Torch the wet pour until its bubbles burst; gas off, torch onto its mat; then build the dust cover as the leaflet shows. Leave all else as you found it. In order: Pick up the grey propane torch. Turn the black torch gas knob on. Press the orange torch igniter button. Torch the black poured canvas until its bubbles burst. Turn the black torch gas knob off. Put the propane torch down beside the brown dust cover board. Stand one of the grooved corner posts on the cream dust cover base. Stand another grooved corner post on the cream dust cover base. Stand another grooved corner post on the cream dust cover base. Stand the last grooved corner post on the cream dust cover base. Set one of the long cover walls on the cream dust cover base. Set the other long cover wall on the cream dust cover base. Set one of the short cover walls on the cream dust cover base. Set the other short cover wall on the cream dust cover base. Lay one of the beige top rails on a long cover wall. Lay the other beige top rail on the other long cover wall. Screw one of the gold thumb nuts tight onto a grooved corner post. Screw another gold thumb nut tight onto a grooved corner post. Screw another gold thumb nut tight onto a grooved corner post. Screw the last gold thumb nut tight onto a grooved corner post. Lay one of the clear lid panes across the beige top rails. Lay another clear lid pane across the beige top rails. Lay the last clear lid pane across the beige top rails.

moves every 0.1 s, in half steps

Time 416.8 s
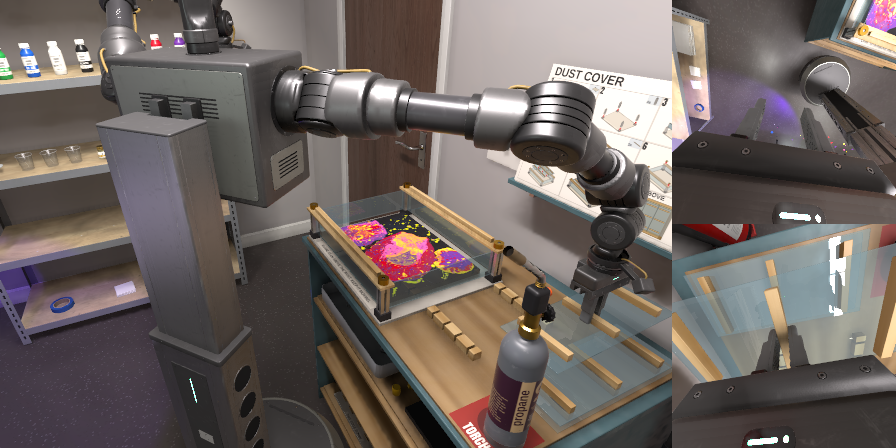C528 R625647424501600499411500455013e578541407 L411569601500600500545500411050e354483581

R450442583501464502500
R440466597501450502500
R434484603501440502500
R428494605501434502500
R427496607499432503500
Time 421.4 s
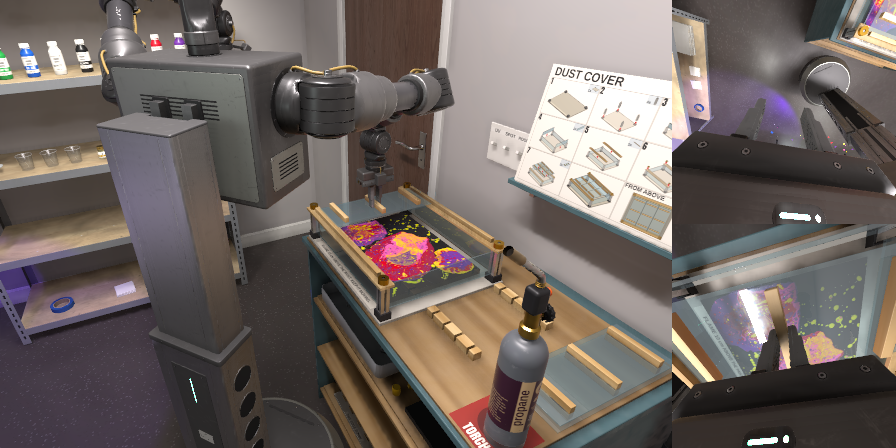C528 R527652567500600500591500541013e557553524 L412569601500600500545500411050e354484581

R499500503
R499498503500500500500
hold
hold
hold
R500500500500500500515
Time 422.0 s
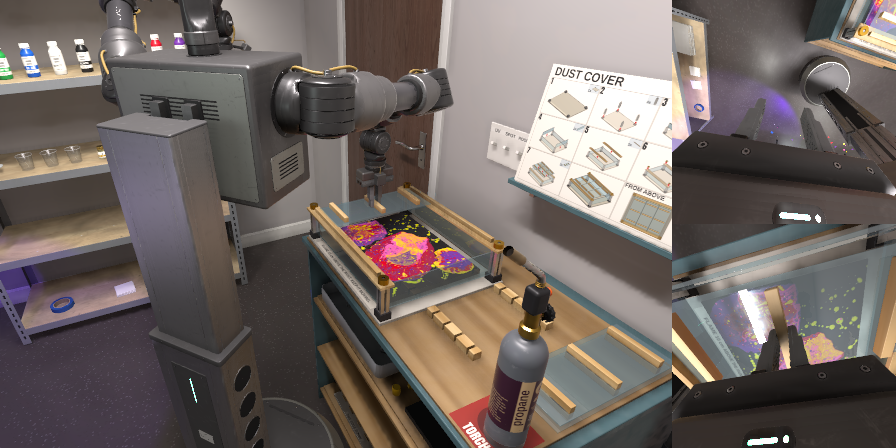C528 R527652568500600500591500541013e557553524 L412569601500600500545500411050e354484581

hold
hold
hold
R500498500
R500496500
R499484498
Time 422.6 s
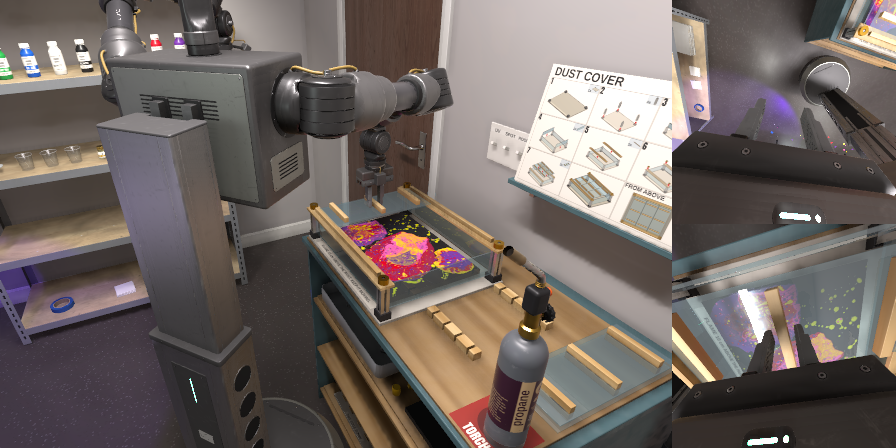C528 R527652568500600500591500541028e556553524 L411569601500600500545500411050e354484581

R499466498e503470501
R502446495500502500500
R508432487500508500500
R521438470500518500512
R538456445500532500500
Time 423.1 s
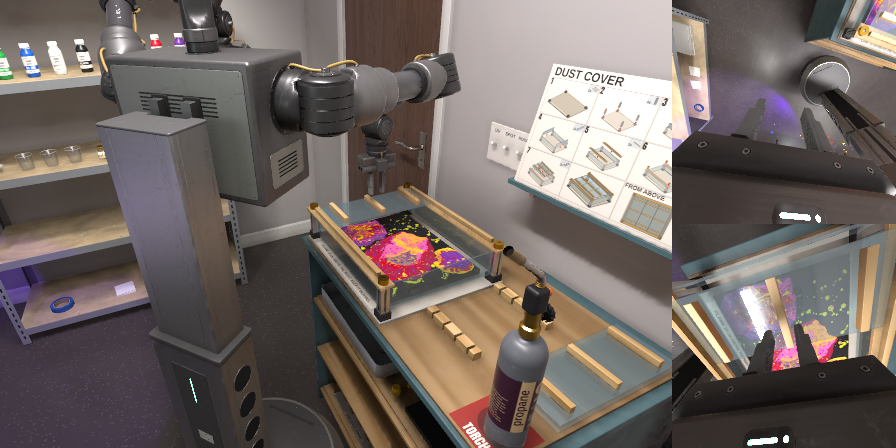C528 R529638565501600500594499535032e561543521 L411569601500600500545500411050e354483581

R553480421500544500500
R566500403500554500500
R573514393498562501500
R575518390499564503500
R573518391500564500500
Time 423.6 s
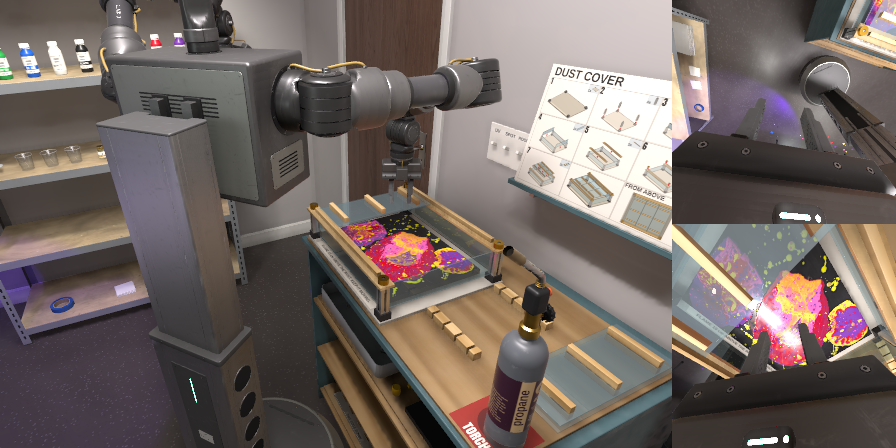C528 R546638540500600500599500486040e579545496 L412569601500600500545500411050e354483581

R573518391500564500500e548508380
R575518390500564500500e541504372
R573518391500562500500e530508371
R575518390498564501500e520506373
R574518388498564501500
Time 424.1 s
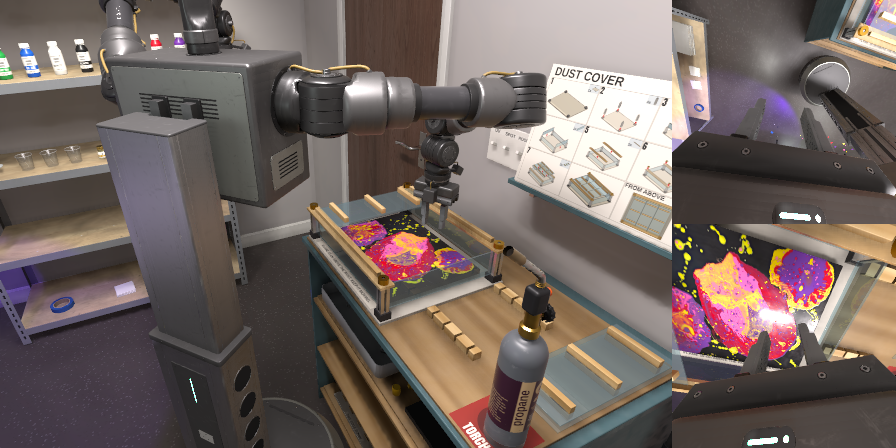C528 R565643511500600500574500433040e589547462 L411569601500600500545500411050e354483581

R575518390500564500500
R573518393500564500500
R573518391500562500500
R573518393499562498500
R575518390499564498500
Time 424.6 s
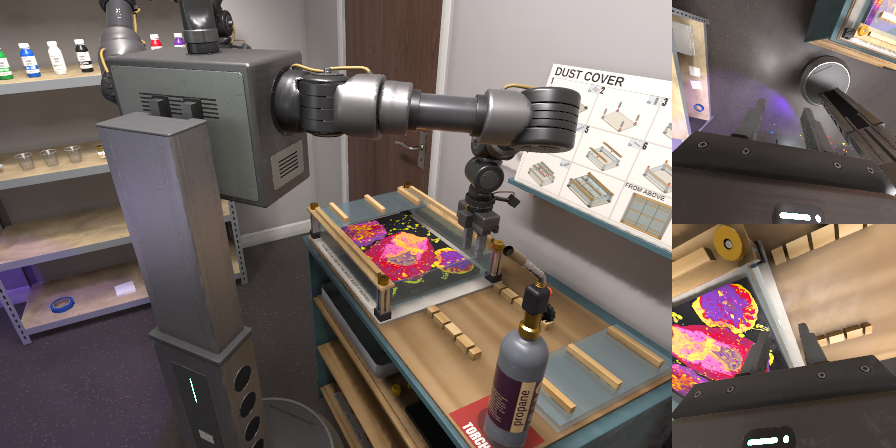C528 R585648482500600500525500403040e587547430 L411569601500600500545500411050e354483581

R575518392500564500500
R575518390500564500500
R575518390500564500500
R575516390499564498500
R575516392499564498500
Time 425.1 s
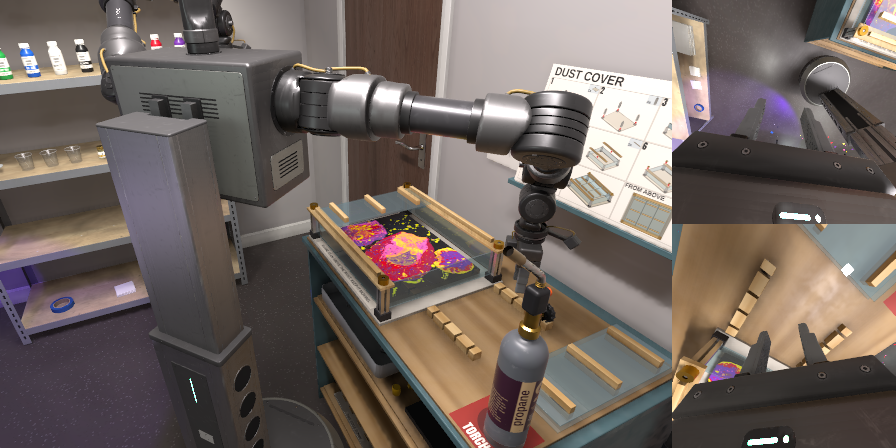C528 R605652453500600500467500406040e580545412 L411569601500600500545500411050e354483581

R575518390500564500500
R573518393500562500500
R572518395499562498500
R569520398499560498500
R558522415500552500500
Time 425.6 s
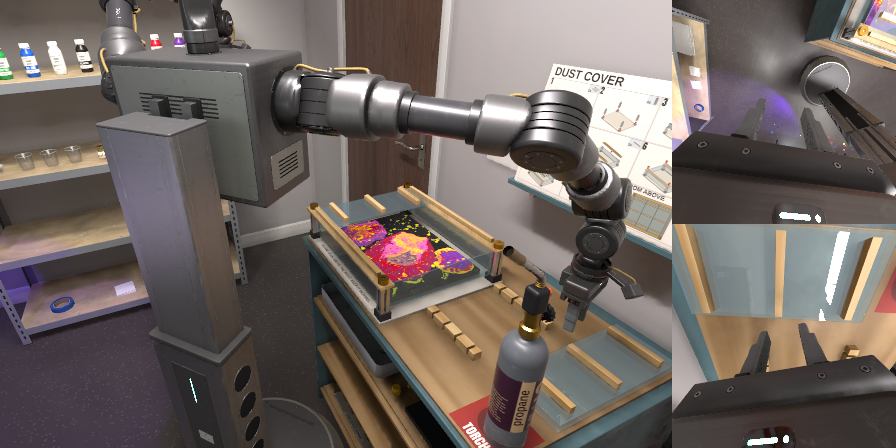C528 R624657425500600500421500439040e580546411 L411569601500600500545500411050e354483581

R544520436500542500500
R526516459499528498500
R512510479499514498500
R504504492
R501500497500502500500
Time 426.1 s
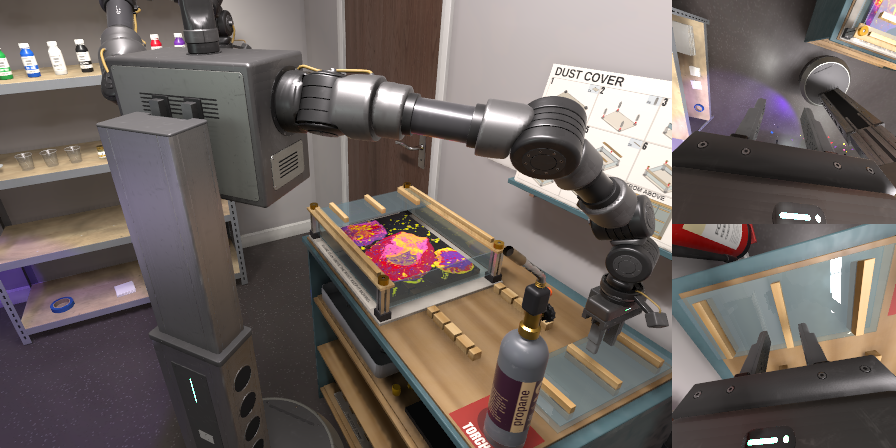C528 R631661415500600500409500458040e582549415 L412569601500600500545500411050e354483581

R500500500
hold
hold
hold
hold
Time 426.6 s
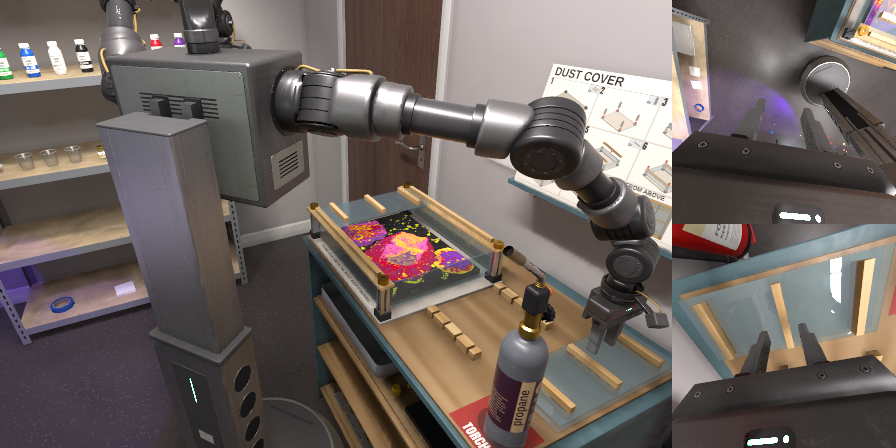C528 R631661415500600501409500459040e582549416 L412569601500600500545500411050e354483581

R499506503
R499518503
R499538503
R501556502
R500560500
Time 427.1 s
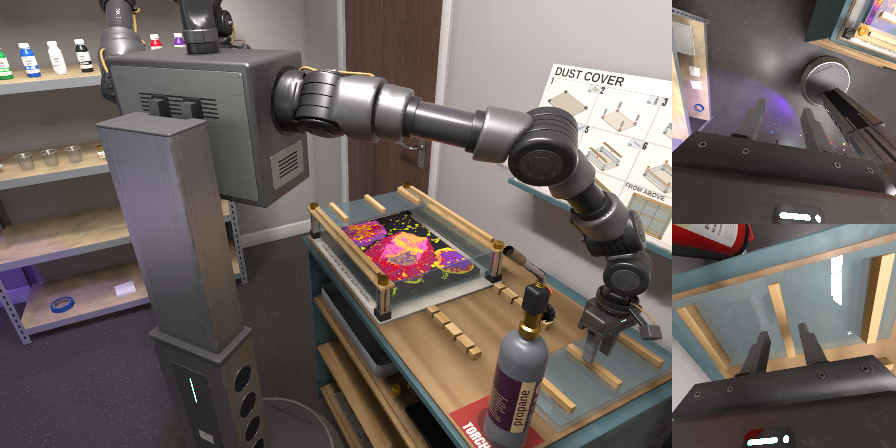C528 R631670416500600501409500459040e583554421 L411569601500600500545500411050e354483581

R500550500
R498532501
R498514501
hold
R500500500
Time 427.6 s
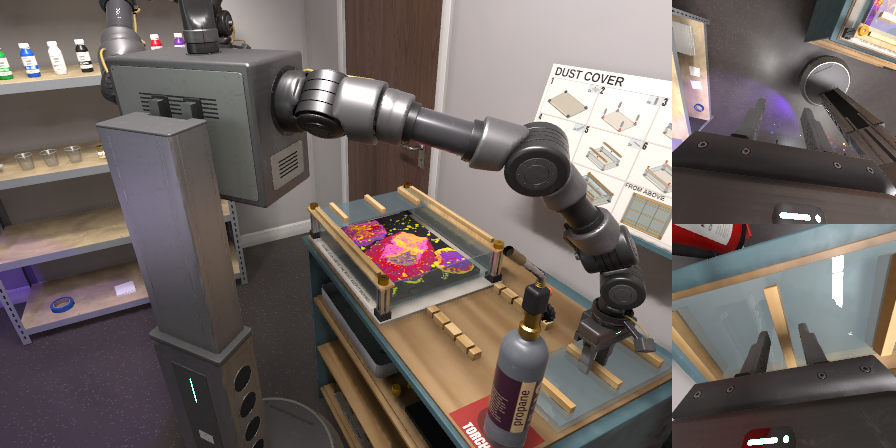C528 R631676416500600501409500459040e583561424 L411569601500600500545500411050e354483581

R500500500498500501467
hold
hold
hold
hold
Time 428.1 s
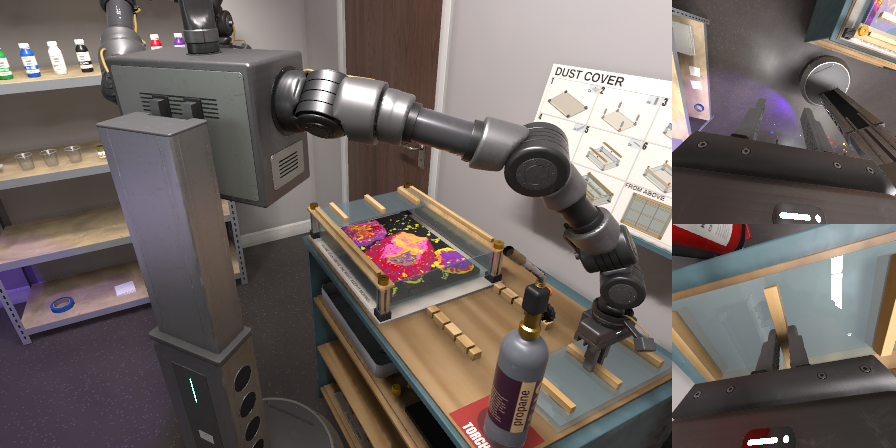C528 R631676416500600500409500459013e583561425 L412569601500600500545500411050e354483581

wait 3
R500498500
R500494500
R500478500501498497500
R498460501499496498500
R497430503500488500500
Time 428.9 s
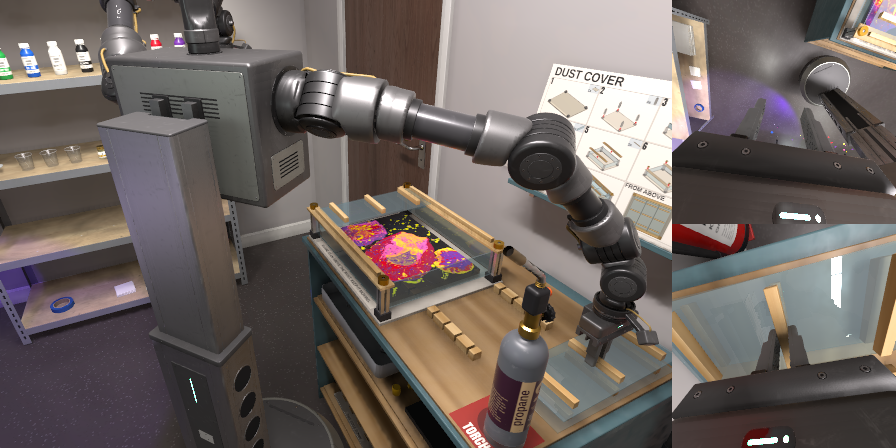C528 R631671416500600500410500457013e583557422 L412569601500600500545500411050e354483581

R496404508500478500500
R491390511501462502500
R483390518501448502500
R471410538501440502500e476458447
R457436559498434501500
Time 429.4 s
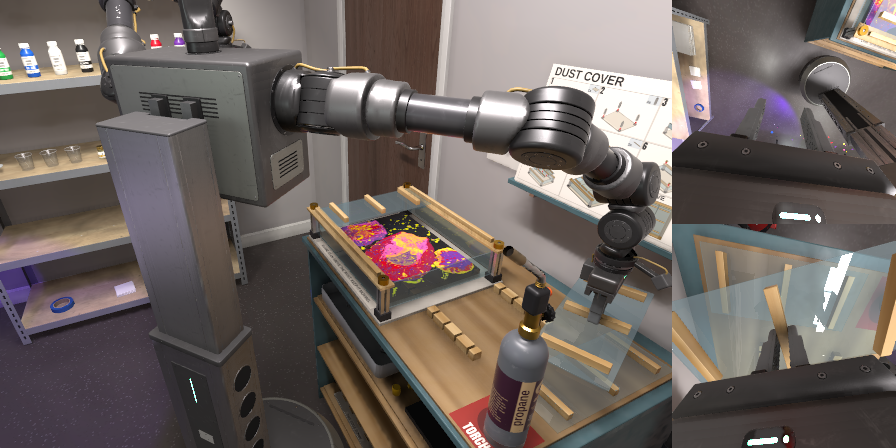C528 R626646422500600500436500423013e578543407 L412569600500600500545500411050e354483581

R441462581498430501500
R431482595501430502500
R425490602501432502500
R422494605500432500500
R422496605500430500500
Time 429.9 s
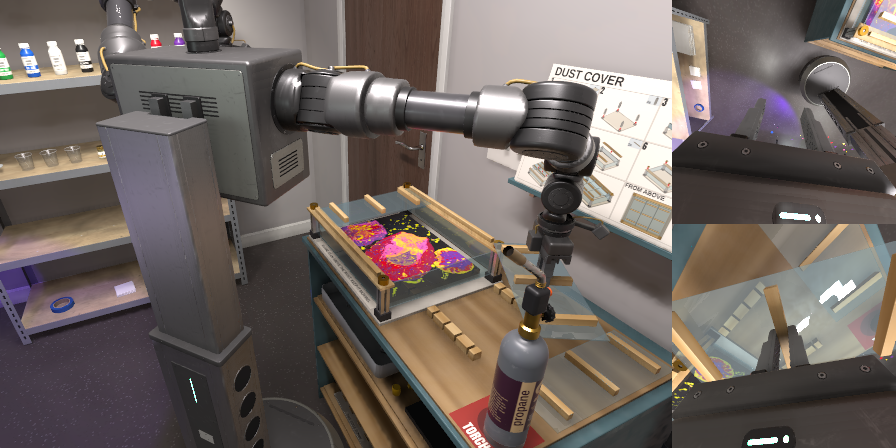C528 R608642447501600499495499400013e577540405 L412569601500600500545500411050e354483582

R421496603498430501500
R422496605499430503500
R422496607501432502500
R422496605500432500500
R421496603500432500500
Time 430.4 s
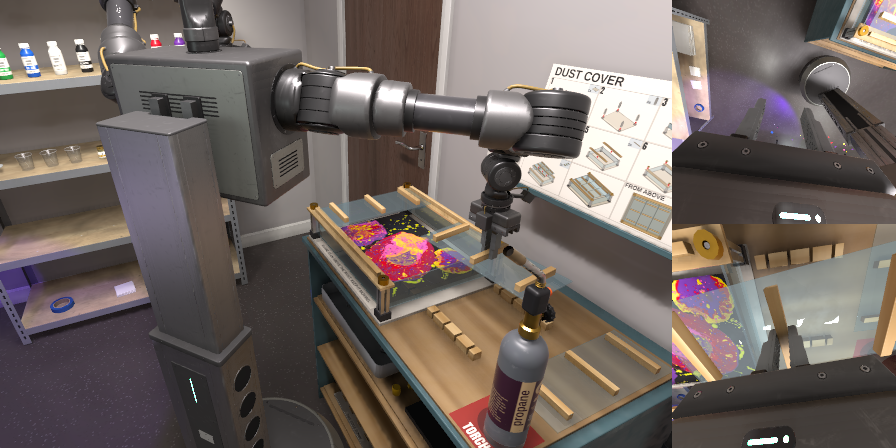C528 R587641475502600498556497417013e584545420 L412569601500600500545500411050e354483582

R422494605500430500500
R422494605500430500500e524528608
R424496604500432500500e520514620
R422496605500432500500e514494635
R422494605500432500500e505478644
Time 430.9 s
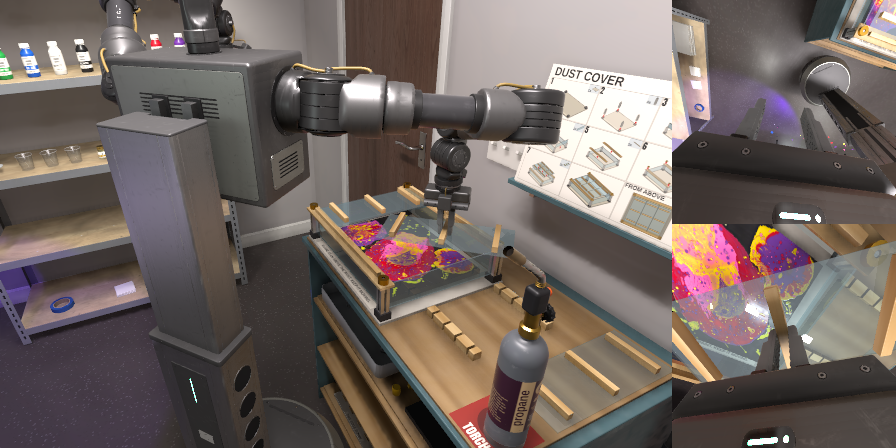C528 R566640502503600499595497468013e589550450 L412569601500600500545500411050e354483581

R422494605500430500500e493464652
R424494604500430500500e479472649
R424496600499434498500e469488637
R430504592500440500500e467504613
R440512578500448500500e466512592
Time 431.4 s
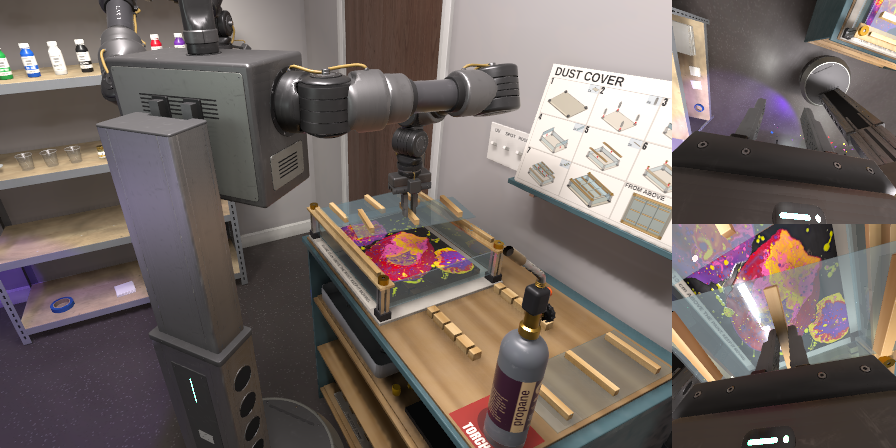C528 R547641528504600500596496527013e583546487 L411569601500600500545500411050e354484581

R459518554503464501500e471514563
R475522532503478501500
R489518512
R497508503500498500500
hold
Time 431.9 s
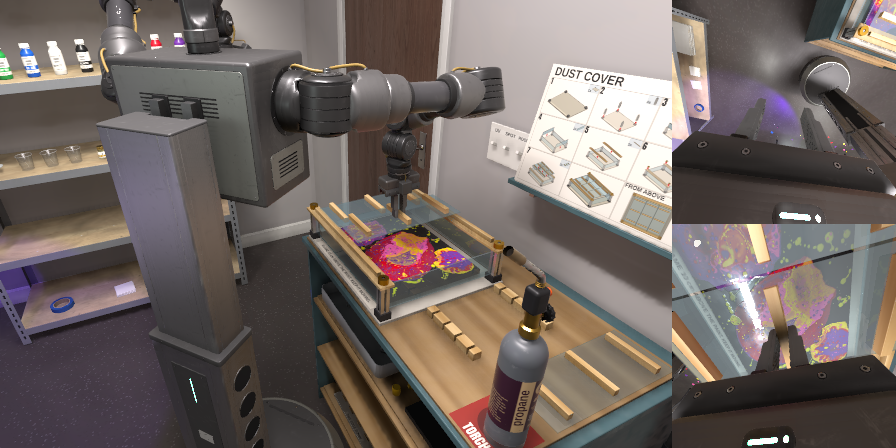C528 R542645535504600501591496541013e579549496 L412569601500600500545500411050e354483581

hold
hold
hold
hold
R501502497
R501506497
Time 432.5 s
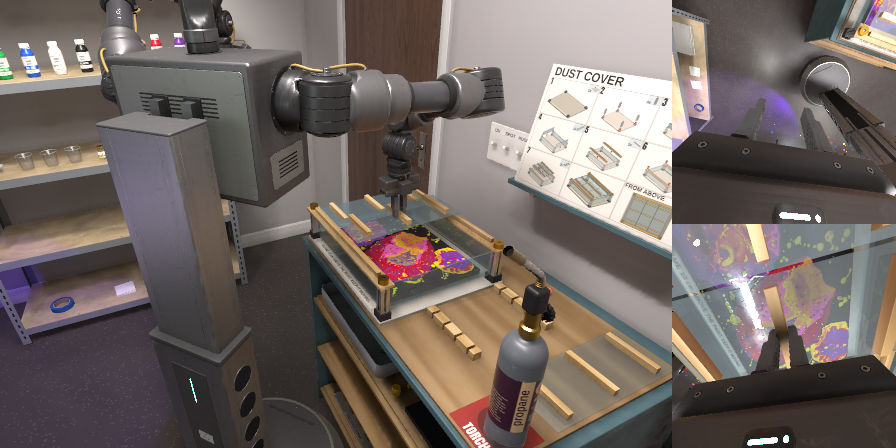C528 R542645535504600501591496541013e579549496 L411569601500600500545500411050e354483581

R501512497
R499514498
R497512497
R495508498
R495508498501500502500
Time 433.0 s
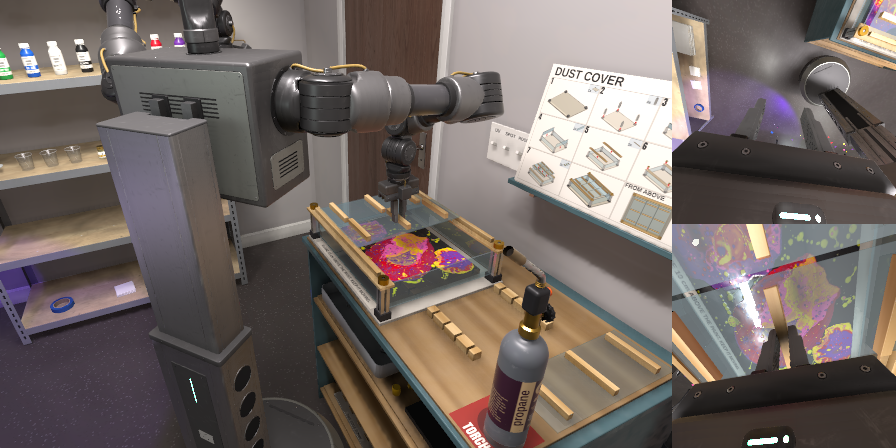C528 R542649534503600501591496541013e578551496 L412569601500600500545500411050e354483581

R495510498499500504500
R499510498498500505500
R500510500
R501508502
R499506504501500502500
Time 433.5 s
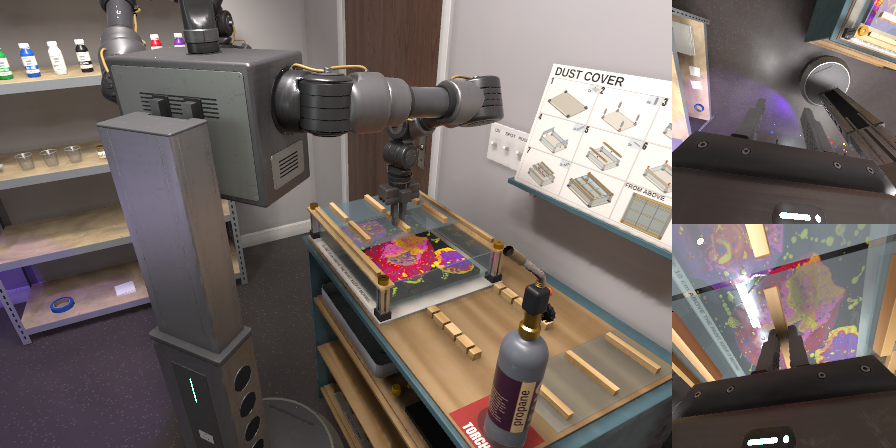C528 R542652534501600500591499541013e578553496 L412569601500600500545500411050e354483581

R498502505
R498500505500500500500
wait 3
R500498500500500500515
hold
hold
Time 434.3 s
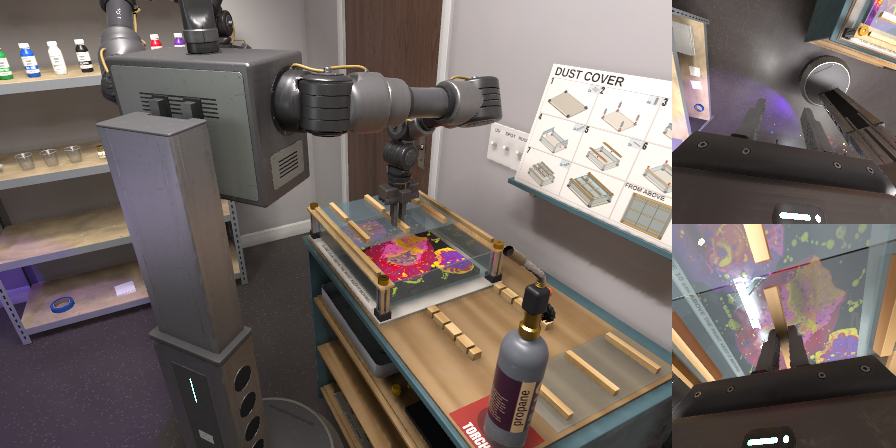C528 R541652535500600500591500541013e578554497 L411569601500600500545500411050e354483581

hold
hold
hold
R499500498
hold
hold
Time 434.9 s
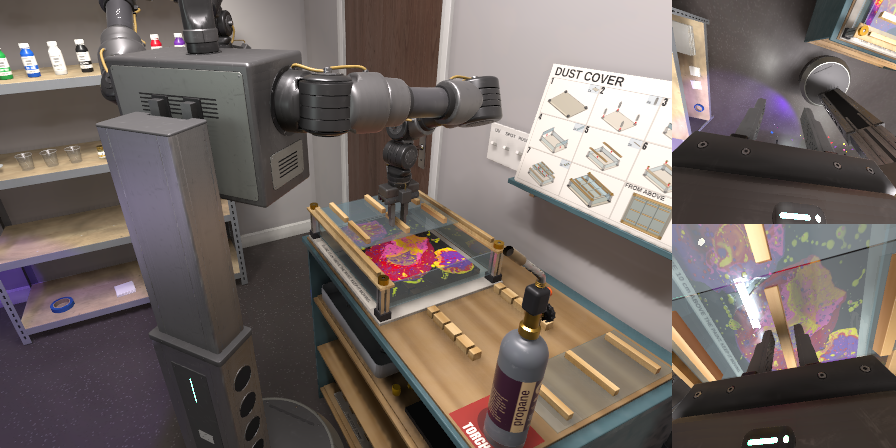C528 R541652535500600500591500541028e578554496 L411569601500600500545500411050e354483581

R500496500
R500486500
R500470500500502500500
R502450495500508500500
R506434487500518500500
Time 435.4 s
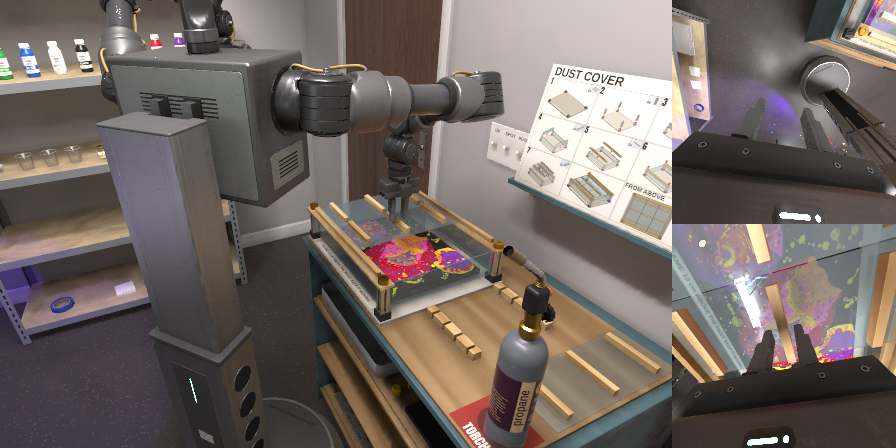C528 R542646535500600500592500539028e579550495 L411569601500600500545500411050e354483581

R515434476500532500500e518450471
R526448459500546500500e520446459 Le499504498
R541476442498558501500e527466436
R553506425498564501500e532498415
R563530411500566500512e532516394
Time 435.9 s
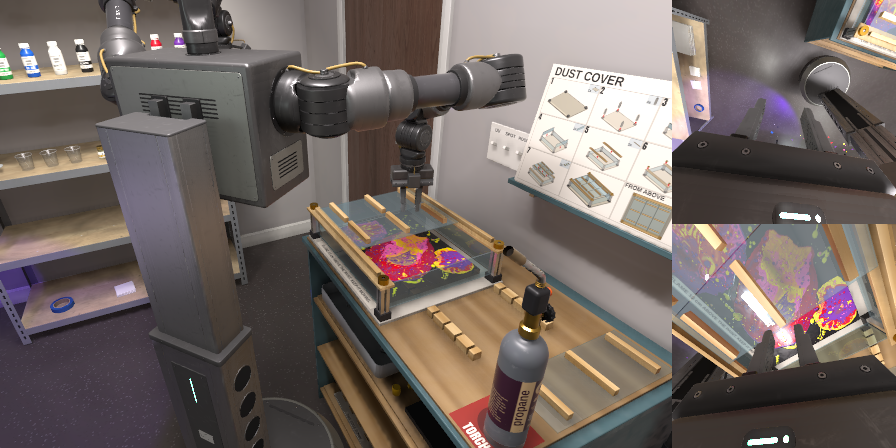C528 R550636523500600500600500496028e585541481 L411569601500600500545500411050e354483581

R569538405500566500500
R574534401500568500500
R574524401500568500500
R575516398500568500500
R575514396500566500500
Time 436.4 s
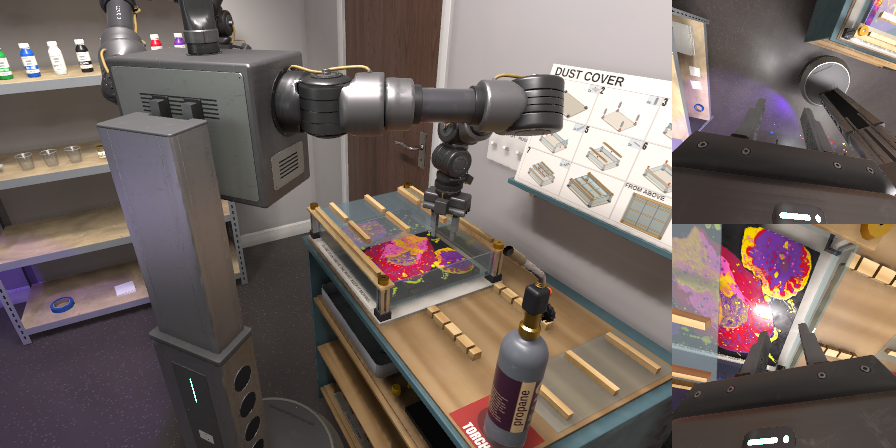C528 R569644497500600500579500438040e589546447 L412569601500600500545500411050e354484581

R575512398500566500500
R577510398499568498500
R579510397499568498500
R578510400500566500500
R578510400500566500500
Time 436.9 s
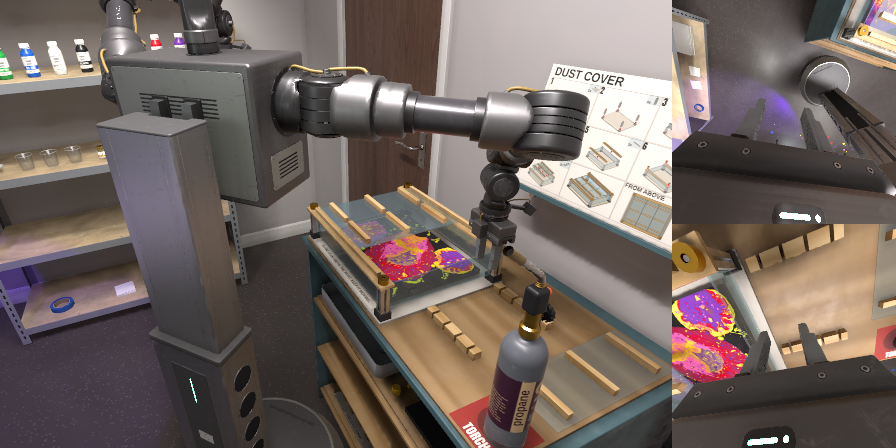C528 R590647469500600500528500404040e583546418 L412569601500600500545500411050e354484581

R575510398500566500500
R577510398499568498500
R577510398499568498500e478502459
R577512398500568500500e482506472
R577512398500568500500
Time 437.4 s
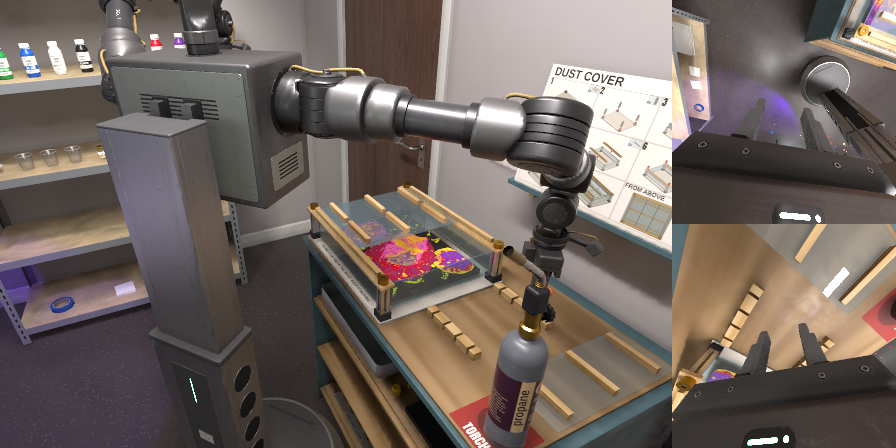C528 R610650442500600500466500406040e577546405 L411569601500600500545500411050e354484581

R573516405499566498500
R566526410497564499500
R560538422500564500500
R549550439499558498500
R535554454497550499500
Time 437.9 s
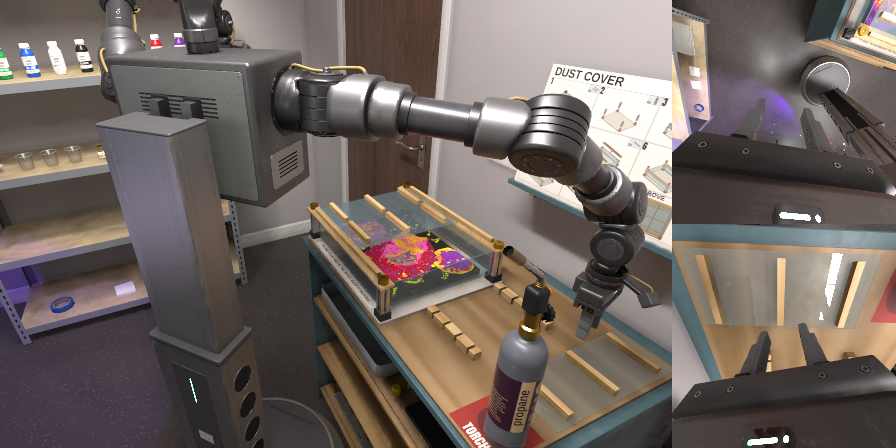C528 R627658420500600501420500441040e580547411 L411569601500600500545500411050e354483581

R523550469500538500500e517528551
R513538481500526500500e511530532
R503522490499514498500e504518511
R501508497e501508502
hold
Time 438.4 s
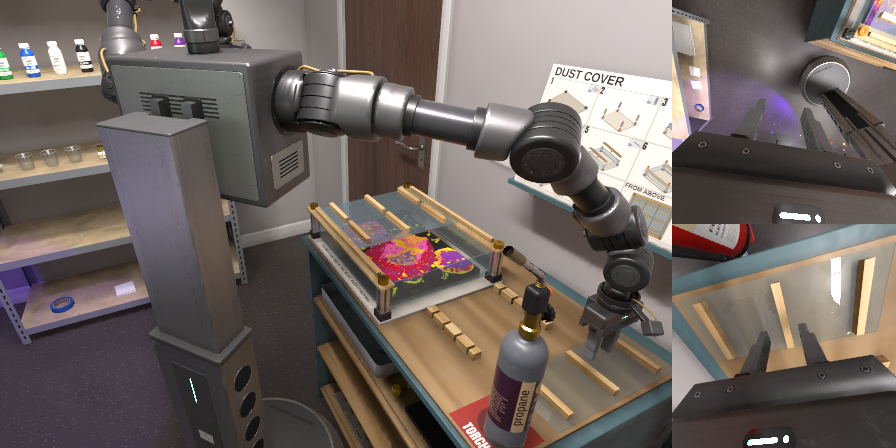C528 R631666415500600500409500459040e583552419 L412569601500600500545500411050e354483581

R500500500500500500500
hold
hold
hold
hold
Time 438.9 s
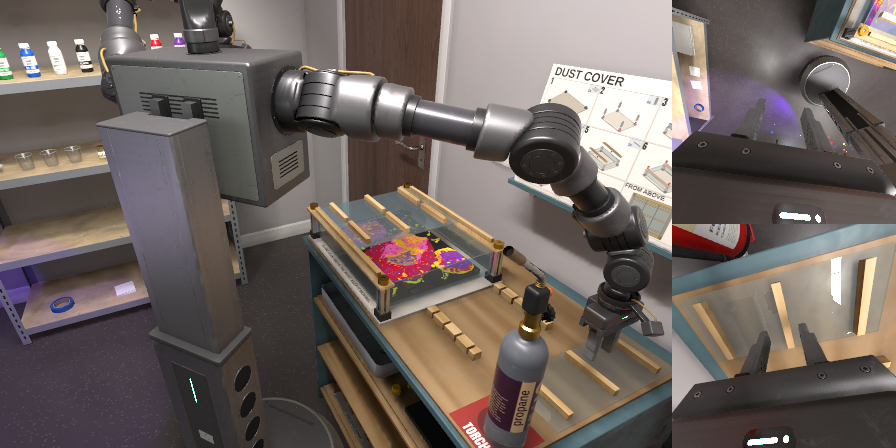C528 R631666415500600500409500459040e583553419 L412569601500600500545500411050e354483581

R497506499
R498516501
R498538501
R500556500
R500558500
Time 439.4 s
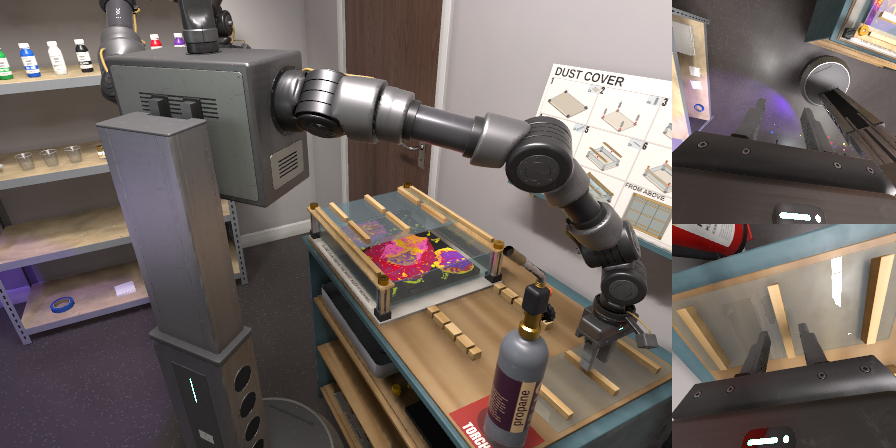C528 R631675415500600500409500459040e583559423 L411569601500600500545500411050e354483581

R500550500
R498532501
R498516501
hold
hold
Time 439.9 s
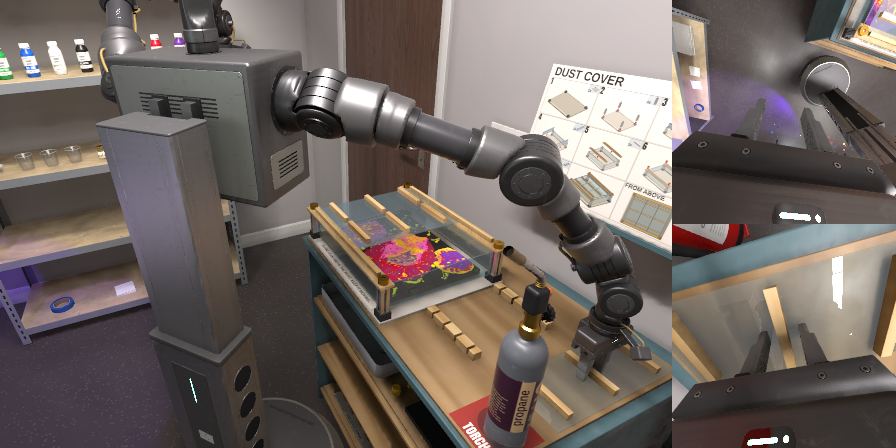C528 R631681415500600500409500459040e582567426 L411569601500600500545500411050e354483581

hold
R500500500500500500467
hold
hold
hold
hold
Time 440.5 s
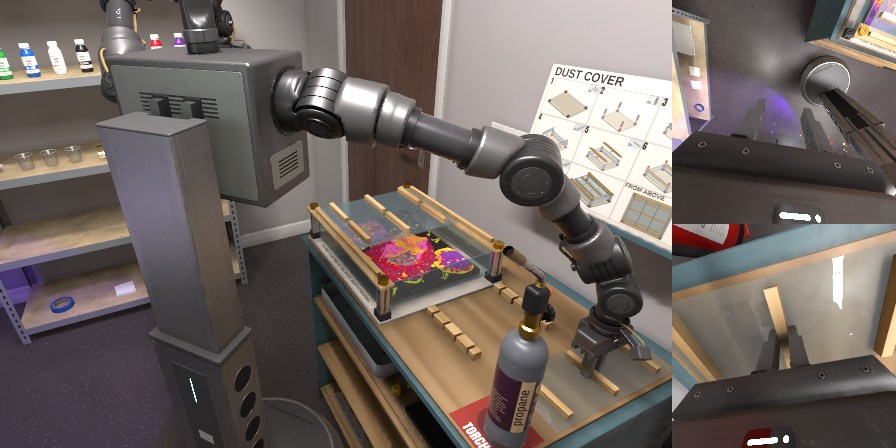C528 R631681416500600500409500459013e582567426 L412569601500600500545500411050e354483581

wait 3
R500498500
R500494500
R496482506
R489466512
R476448529
R460430545
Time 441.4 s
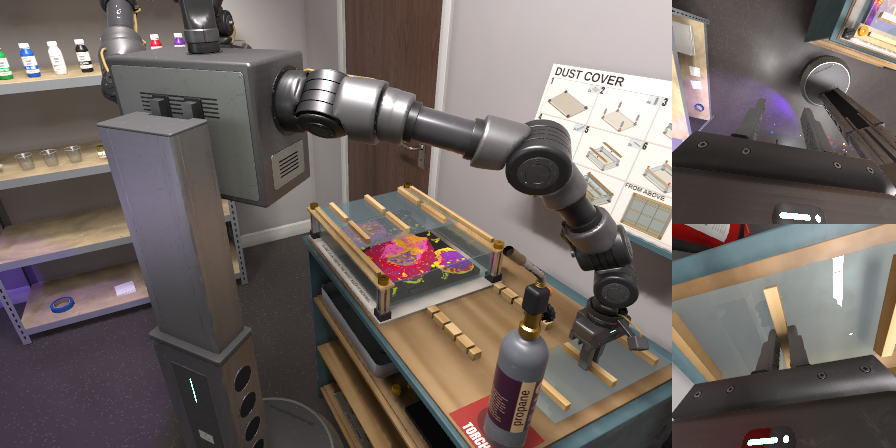C528 R629675418501600500409501459013e583558423 L412569601500600500545500411050e354483581

R447416560
R439412569
R435418577
R431426583
R427438588502500499500
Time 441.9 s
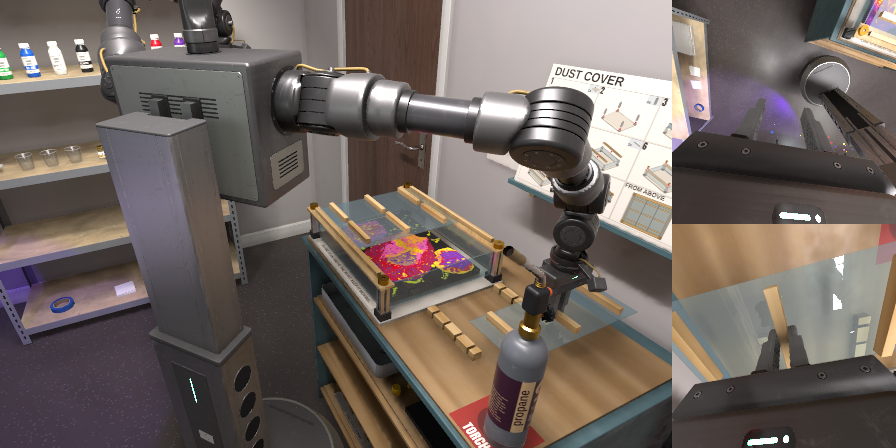C528 R613655437501600500409501459013e578543407 L411569600500600500545500411050e354483581

R425448591
R420456595502500499500
R419464597
R420474599499500498500
R418482602
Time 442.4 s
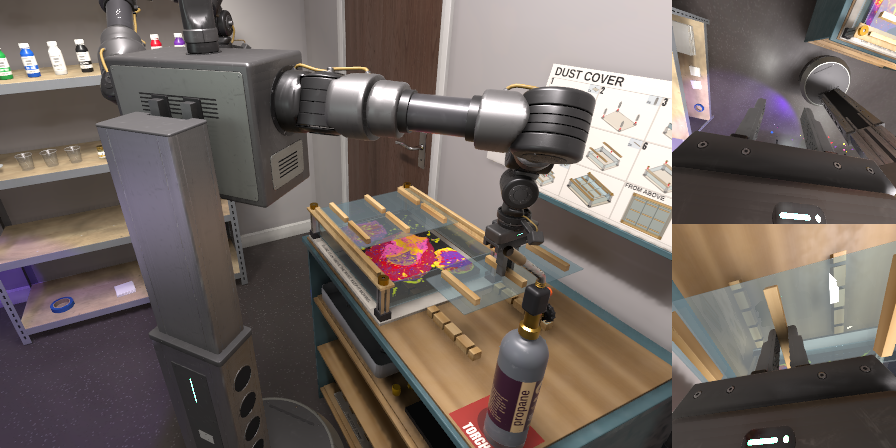C528 R592644461503600501409503459013e579543410 L411569601500600500545500411050e354483581

R418490600
R417492602
R418494600
R418496600e529524615
R422500592e521524618
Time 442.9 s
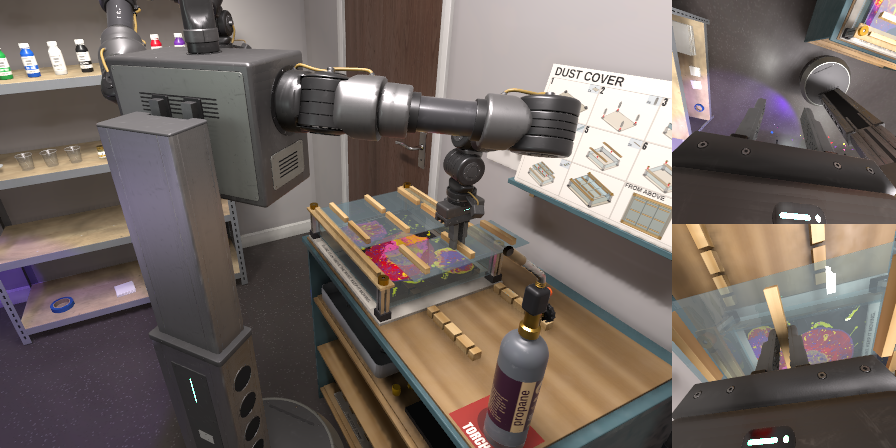C528 R571642488503600501409503459013e588550435 L412569601500600500545500411050e354483581

R427504584502498499500e512522614
R440508565e505514595
R457510542e499504572
R475508521e499500540
R490506508
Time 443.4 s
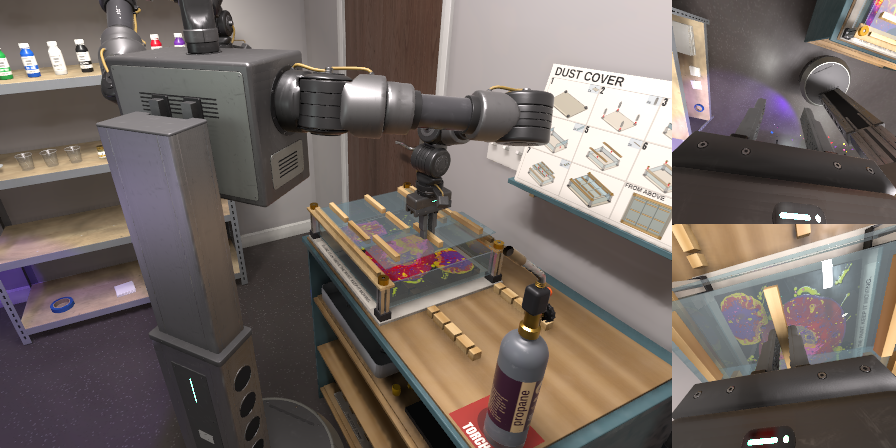C528 R557644503504600501409504459013e589553457 L411569601500600500545500411050e354483581

hold
hold
hold
R498498501
hold
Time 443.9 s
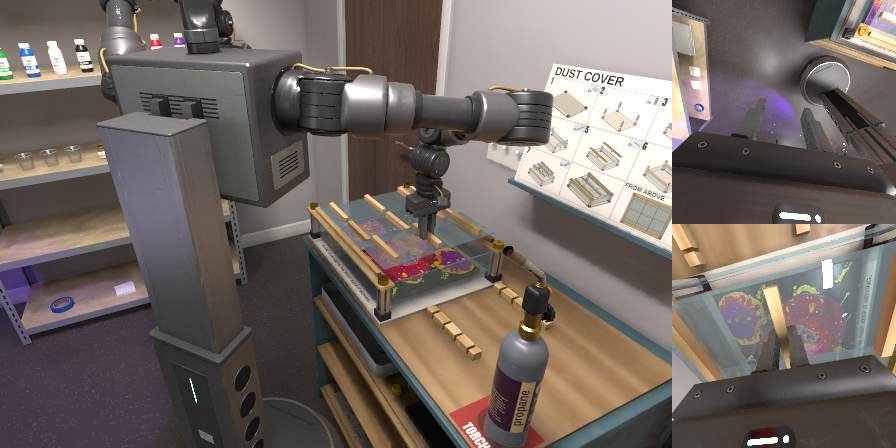C528 R557645503503600502409504459013e589553458 L412569601500600500545500411050e354483581

hold
hold
R499502498
R498508501
R498512501
